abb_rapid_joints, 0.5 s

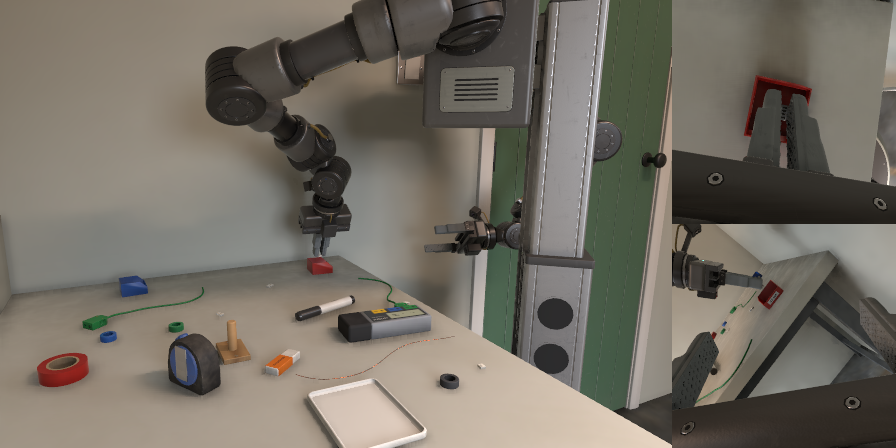R joints -60 10 -3 103 -16 45 -152, 137 -207 53, 93 37 -3, 27 -75 -60, 110. L joints 75 8 -122 112 -36 -44 -59, 389 -22 52, 27 -39 -88, -82 -58 0, 7. Torso joints 836. Base. Camera 27 1042 342, 28 -94 -20, -96 -29 0
T_ROB_R: MoveAbsJ [-59.9,10.2,-2.8,103.1,-16.0,44.6,-152.4], vmax, fine, tool0;
T_ROB_R: g_MoveTo 110.0;
T_ROB_L: MoveAbsJ [74.9,7.5,-122.3,111.6,-36.0,-44.4,-58.6], vmax, fine, tool0;
T_ROB_L: g_MoveTo 6.9;
Set_torso [835.8];
Set_base [0.0,0.0,0.0];

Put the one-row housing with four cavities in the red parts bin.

T_ROB_L: MoveAbsJ [70.9,8.0,-124.2,106.9,-29.9,-44.2,-65.7], vmax, fine, tool0;
T_ROB_L: g_MoveTo 4.3;
